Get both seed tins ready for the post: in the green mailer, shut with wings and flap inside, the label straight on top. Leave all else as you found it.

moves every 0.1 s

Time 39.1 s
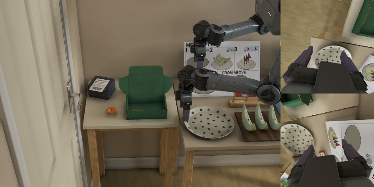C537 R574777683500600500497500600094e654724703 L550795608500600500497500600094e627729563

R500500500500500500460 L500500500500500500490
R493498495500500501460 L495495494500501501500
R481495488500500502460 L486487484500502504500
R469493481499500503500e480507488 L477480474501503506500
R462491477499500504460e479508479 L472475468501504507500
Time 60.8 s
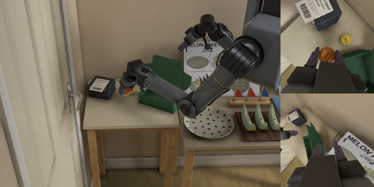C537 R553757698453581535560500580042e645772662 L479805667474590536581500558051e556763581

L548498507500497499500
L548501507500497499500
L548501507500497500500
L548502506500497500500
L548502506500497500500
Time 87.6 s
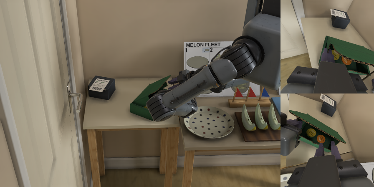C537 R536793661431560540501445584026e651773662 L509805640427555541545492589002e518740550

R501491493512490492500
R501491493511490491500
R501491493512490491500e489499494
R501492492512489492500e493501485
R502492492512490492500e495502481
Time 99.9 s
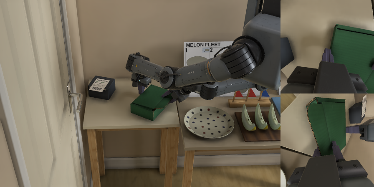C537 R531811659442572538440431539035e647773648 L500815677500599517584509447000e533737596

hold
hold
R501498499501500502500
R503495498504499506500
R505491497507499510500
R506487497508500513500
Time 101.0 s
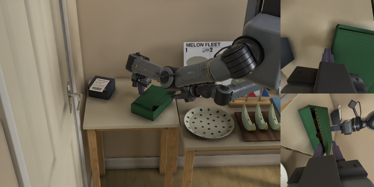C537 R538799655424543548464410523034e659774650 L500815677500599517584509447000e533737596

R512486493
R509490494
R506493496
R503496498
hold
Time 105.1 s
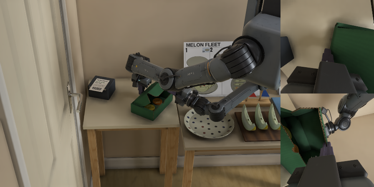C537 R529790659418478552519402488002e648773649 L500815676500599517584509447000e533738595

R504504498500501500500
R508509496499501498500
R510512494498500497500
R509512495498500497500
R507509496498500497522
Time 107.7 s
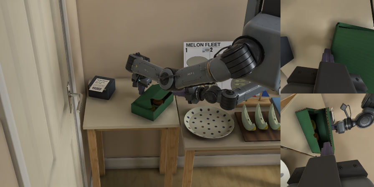C537 R541796652420531551474405517000e662774649 L500815676500599517584509447000e533738595

R497488502495500492500
R495492503496500493500
R494499503498500496500
R494502504
R495503504
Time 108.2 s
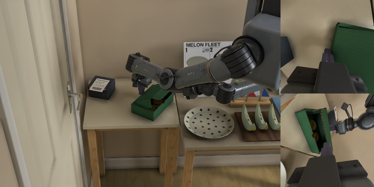C537 R539793653423541549465409522000e659774648 L500815676500599517584509447000e533738595

R496504503
R496506502500500501500
R495510502503500505500
R494514504505500508500
R494516505505500508500
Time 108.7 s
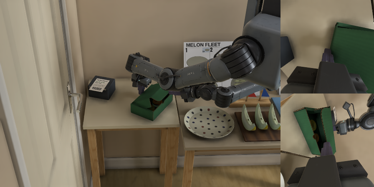C537 R536797655422536551470407520000e659774649 L500814676500599517584509447000e533738595

R492515506505500508500
R490513506504500507500
R489511507503500505500
R489508507503500504500
R489506508502500503500
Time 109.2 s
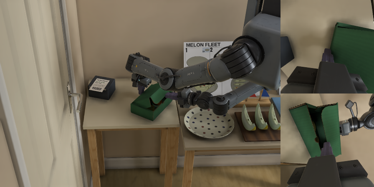C537 R532804658418522553482402512000e655774650 L500814676500599517584510447000e533738595

R489505507501500502500
R491504506
R495502504
hold
R504499498
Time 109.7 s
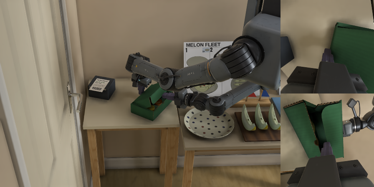C537 R528806660418520553483402511000e652774650 L500814676500599517584509447000e533738595

R509498495
R513496492
R515493491499500498500
R514491491498500496500e511501503
R513489492497500496500
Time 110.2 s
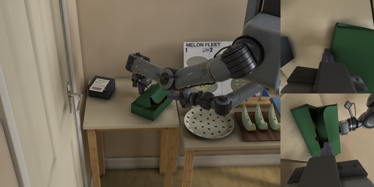C537 R534803656418522553481402512000e658774650 L500814676500599517584509447000e533738595

R511489493497500496500
R511491493498500497500
R508493494499500498500
R506495496
R503497498
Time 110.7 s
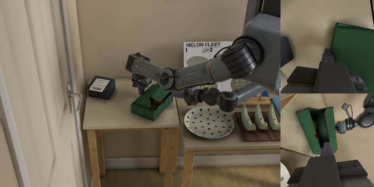C537 R540798652419529552476404516000e662774649 L500815676500599517584509447000e533738595

hold
hold
R500500500500500499524
hold
hold
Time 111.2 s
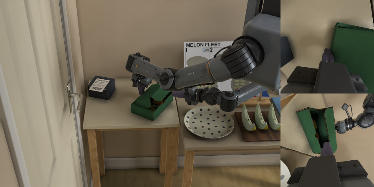C537 R540798652420530552475405516000e662774649 L500815676500599517584509447000e533738595

hold
hold
hold
R500499501499500500500
R498497502498500498500
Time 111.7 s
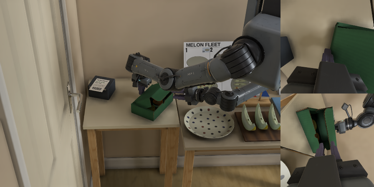C537 R540798652420531551474405517024e662774649 L500815676500599517584509447000e533738595

R495496503497500496500
R492496505496500494500
R490499506496500493500
R491501505497500495500
R493502504498500497500
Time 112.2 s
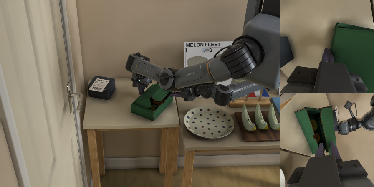C537 R536797655423541549465409523024e658774649 L500814676500599517584509447000e533738595

R495505503
R497508502
R498510502
R497511502
R497511502
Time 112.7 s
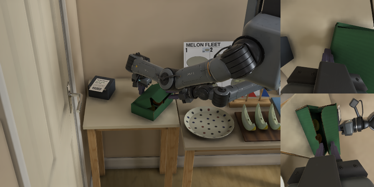C537 R534802656424542549465409523025e657774649 L500815676500599517584509447000e533738595

R496510502
R495510503
R495509504
R495508504499500499500
R495507503499500497500
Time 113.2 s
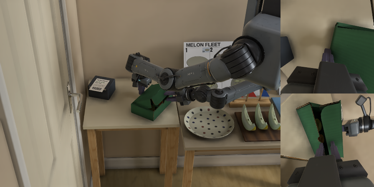C537 R532806658424543549464410524024e655774650 L500814676500599517584509447000e533738595

R496507502497500493500
R498507501494500490500
R499506500492500489500
R500505500492500488500
R501506500493500489500
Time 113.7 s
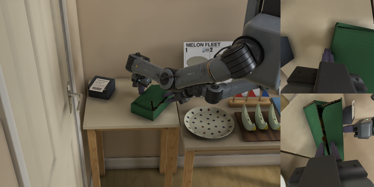C537 R532810658434562542448421534024e651774648 L500814676500599517584509447000e533738595

R501506500494500490500
R502507499494500491500
R502506499495500492500
R501504499497500495500
hold
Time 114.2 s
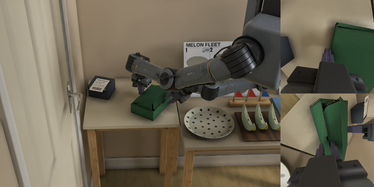C537 R533812657442573537439431539024e648773647 L500814676500599517584509447000e533738595

hold
hold
R507491495500500500476 L498487501
R514480491 L494473502500500500540
R510466494 L488466497502502504540
R501457499501498499500e483497497 L484469488504504508540
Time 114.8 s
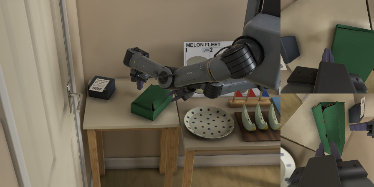C537 R537804655442573537439432539024e648773648 L497805676497598518583512446000e531737594

R491469504505493497500e483497494 L483477480506506511540
R485488508509489496500 L485486475507507513540
R483498511510487496500 L487491475508507513534
R483501513510485496500 L486491479508508513500
R482503513511485495500 L482494484508508514500
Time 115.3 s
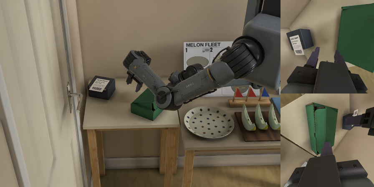C537 R530796659440572536429432519000e642772651 L489796665480593532572536440052e528747571

R483503512510486496500 L480497489508507514500
R486508508508487497500 L478501493508507513500
R491513506507490497500 L476503498508508513500
R497519502504495499500 L475504500508508514500
R501524499501498500500 L474504500508507514500
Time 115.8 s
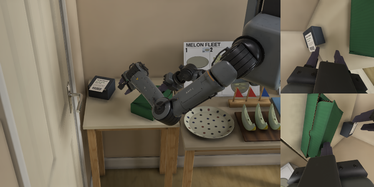C537 R523802664438571533423437490000e642772656 L476796661462577551547563439052e524747551

R505527497 L474505500509507514500
R505523498e508502491 L474505500509507514500
R503514498 L474504500508507514500
L474504500508507515500
L474504500508507515500
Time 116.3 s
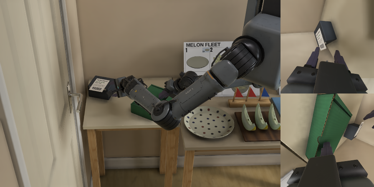C537 R524811663437570533424436490000e645773653 L462798662452557567520581445052e524746544

L475505499508507514500
L476504500509507513500
L477504500508507513500
L481503499506506512500
L487501499505504509500
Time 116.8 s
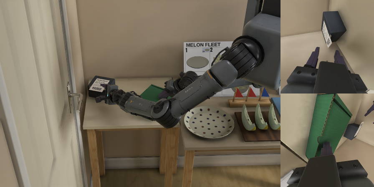C537 R524811663437570533424436490000e645773653 L449800662451533581491590457052e524747549

L494502499
hold
hold
hold
hold
R503488502 L494504510
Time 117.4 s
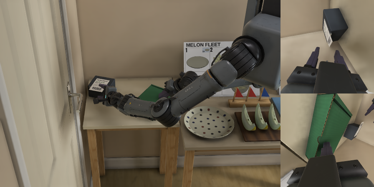C537 R524811663437570533424436490000e645773653 L447800662451530582488591460052e524747551

R506473507 L489508520
R511468522 L487508525
R518472532 L488508522
R519478530500499500500 L490507518
R515485522 L492506514
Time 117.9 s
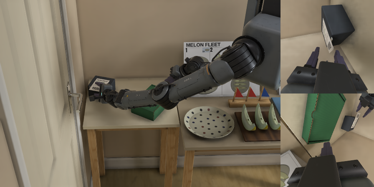C537 R533796676437571532423437489000e651773661 L441805674452530582488591460052e525743574

R507492512 L495503508
L498501502500500500500
hold
hold
L500500500500500500460
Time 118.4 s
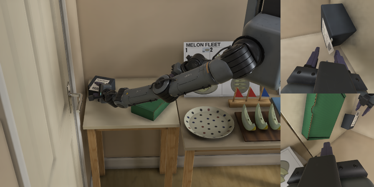C537 R533794677437571532423437489000e653773662 L440805675452530582488591460052e526741582

L500500501500500500460
L499500500500500500460
L500500500500500500460
L500500500500500500467
hold
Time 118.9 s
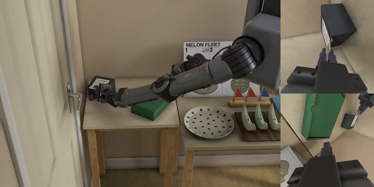C537 R533794677437571532423437489000e653773662 L440805675452530582488591460012e526740583

hold
hold
L500499500
L501489503
L502477507
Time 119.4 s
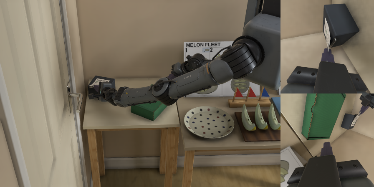C537 R533794677437571532423437489000e653773662 L440802676451530582488591460000e525741578

L504465512500502500500
L508460512500504500500
L521469503500504500500
L537483493500505500500
L547496486500506500500
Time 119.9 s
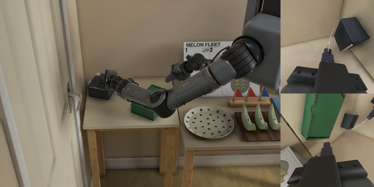C537 R533794677437571532423437489000e653773662 L452786677457530585485591461000e521743559

L548502485500505500500
L548504485500505500500
L548505484501505500500
L548505483501505500500
L548505483500505500500
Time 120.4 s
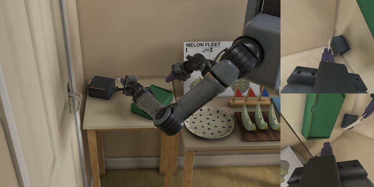C537 R533794677437571532423437489000e653773662 L479789667465530589481591462000e525747538

L548505484500505500500
L548505484500505500500
L547504484501504500500
L546505484501504500500
L539504487500504500500
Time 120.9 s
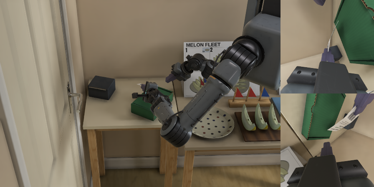C537 R534794677437571532423437489000e653773662 L505791658473530591478591464000e531748523

L528502490500503500500
L514501495
L504501499
hold
hold
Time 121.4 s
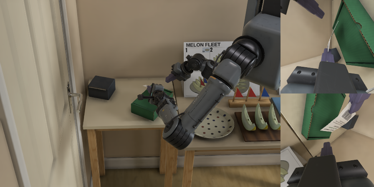C537 R533794677437571532423437489000e653773662 L511792656474530592478591464000e533748520

R493504498e494500493 L502510498
R484509496 L503520497500499500500
R477513494 L502522495
R474515494 L500520495500499500500
R477518495 L498518494500499500500
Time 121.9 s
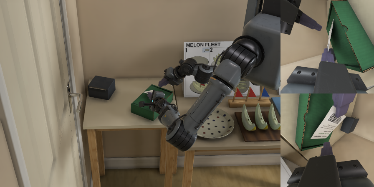C537 R523801675437571532423437489000e646772658 L511802654473530592478591464000e536751521

R484519496 L497515495
R492518497 L499508497
R498516499
R500515500
R500513500
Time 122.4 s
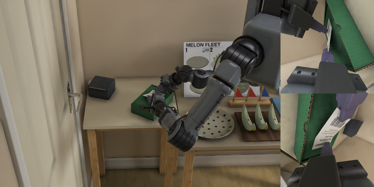C537 R519810674437571532423436489000e642772655 L511804653473530591478591464000e537752521

R500507500
hold
hold
L500500499500500500512
hold
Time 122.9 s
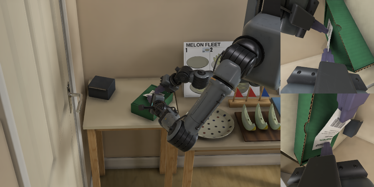C537 R519810674436570532424436489000e643772655 L511804653473530592478591464000e537752521

hold
hold
hold
R502505500
L497500495
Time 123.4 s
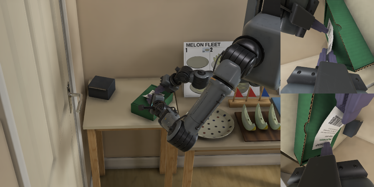C537 R519810674436570532424436489000e643772655 L510804652473530592478591464012e537752521

L492501486
L485501477500500500488
L478500471
L473502469
L472508470
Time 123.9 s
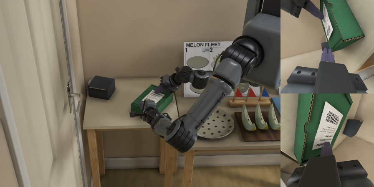C537 R519810674436570532424436489000e643772655 L499805639473530591478591464000e535745513

L480518480
L493529494
L504528506
L508516512
R499505496e496500495 L507505510
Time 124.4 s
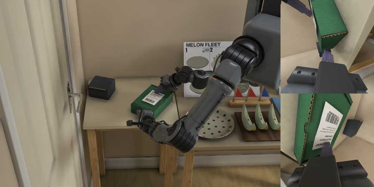C537 R519810674436570532424436489000e643772655 L497816639473529592478591464000e537749517

R493505487 Le497500503
R488505478 L501500500
R485505471
R486506470
R486506470
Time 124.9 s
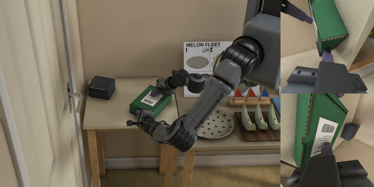C537 R514810667437570534424436490000e636770652 L496816638471530591478590463000e536749517

R486506469
R485506469e484494494
R490506478e488495500
R496505491
hold
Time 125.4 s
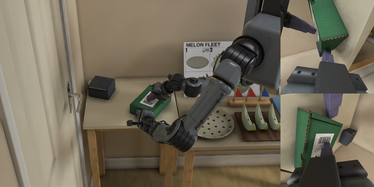C537 R508810657437570534423437489000e629768650 L497816638472530591478591464000e536749518

hold
hold
Re499500505
Re498499513
R500504494e497498513
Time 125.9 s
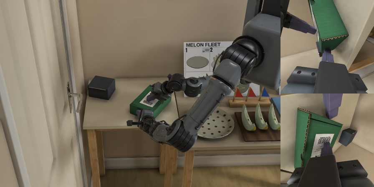C537 R508810657437570534423436490000e629768654 L497816638472530591478591464000e536749518

R497504490e495498504
R495505486
R493505483
R493505482
R496505487
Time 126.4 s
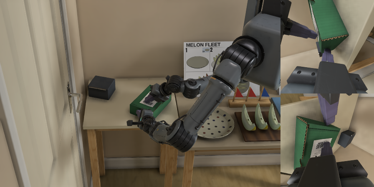C537 R505810653437570534424436489000e625766654 L497816638472530591478591464000e536749517

hold
R500505494
hold
R501502496499499499540 L504499502500501499540
R502491497499499499540 L500492493500501499540
R504478502499499500540 L497482484501501500540
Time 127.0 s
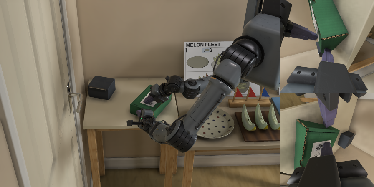C537 R506809652437571533423437489000e624766654 L497815637472530591479591464000e536748516

R510469515499500500540 L500469479500500500540
R517468527500500500540 L509457482500500500540
R522471533500500500531 L515453485500500500540
R524472534 L517453486500501500527
R523473533 L516452486
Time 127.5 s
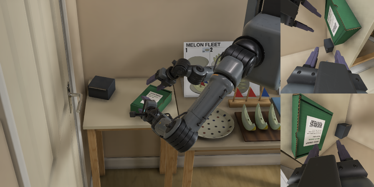C537 R515792665437571532423437489061e633768667 L502792627473530591478590463061e533732500

R521474532e519502517 L515454486
R518478528 L513462489
R514484520 L510471492501500500500
R507491511 L505484496
hold
